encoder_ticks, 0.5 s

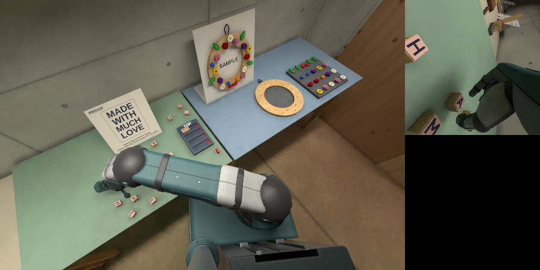R joints -74 76 79 -21 -45, 261 639 47, 49 16 -86, -30 95 0, 24, tips 15 20 124, 15 74 126, 6 44 74. Torso joints 831. Base. Camera 5 168 945, 48 -4 -87, -8 -100 0
1210,2916,2942,1804,1540,24,15,20,124,15,74,126,6,44,74,831,0,0,2048

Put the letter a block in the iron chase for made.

1208,2919,2937,1806,1540,24,15,20,124,15,74,126,6,44,75,831,0,0,2048
